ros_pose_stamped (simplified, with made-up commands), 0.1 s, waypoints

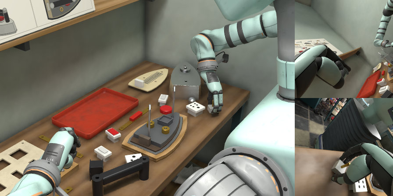R 403 -422 16, 0 1 -100, -72 69 1, 38, tips 13 14 105, 20 64 105, 5 65 106. L 451 130 166, 34 -78 -53, -20 49 -85, 0, tips 18 -37 67, 15 -39 104, 5 -37 62. Base. Camera -43 596 650, 49 -72 -49, -82 -58 3
right_pose: {position: {x: 0.4035, y: -0.4222, z: 0.0157}, orientation: {x: 0.393, y: -0.920, z: -0.003, w: 0.000}}
right_gripper: {position: 0.0378}
right_thumb: {thumb_x: 0.0126, thumb_y: 0.0140, thumb_z: 0.1047}
right_index: {index_x: 0.0198, index_y: 0.0642, index_z: 0.1054}
right_middle: {middle_x: 0.0050, middle_y: 0.0647, middle_z: 0.1056}
left_pose: {position: {x: 0.4506, y: 0.1304, z: 0.1663}, orientation: {x: -0.173, y: 0.856, z: -0.476, w: 0.099}}
left_gripper: {position: 0.0000}
left_thumb: {thumb_x: 0.0179, thumb_y: -0.0368, thumb_z: 0.0675}
left_index: {index_x: 0.0149, index_y: -0.0385, index_z: 0.1041}
left_middle: {middle_x: 0.0052, middle_y: -0.0367, middle_z: 0.0625}
base: {forward: 0.0000, left: 0.0000, turn_left: 0.000}

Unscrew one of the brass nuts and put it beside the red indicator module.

right_pose: {position: {x: 0.4037, y: -0.4203, z: 0.0804}, orientation: {x: 0.393, y: -0.920, z: -0.003, w: 0.000}}
right_gripper: {position: 0.0386}
right_thumb: {thumb_x: 0.0127, thumb_y: 0.0132, thumb_z: 0.1047}
right_index: {index_x: 0.0198, index_y: 0.0639, index_z: 0.1054}
right_middle: {middle_x: 0.0050, middle_y: 0.0649, middle_z: 0.1055}
left_pose: {position: {x: 0.4507, y: 0.1303, z: 0.1662}, orientation: {x: -0.174, y: 0.858, z: -0.473, w: 0.098}}
left_thumb: {thumb_x: 0.0178, thumb_y: -0.0370, thumb_z: 0.0674}
left_index: {index_x: 0.0149, index_y: -0.0393, index_z: 0.1046}
left_middle: {middle_x: 0.0054, middle_y: -0.0362, middle_z: 0.0623}
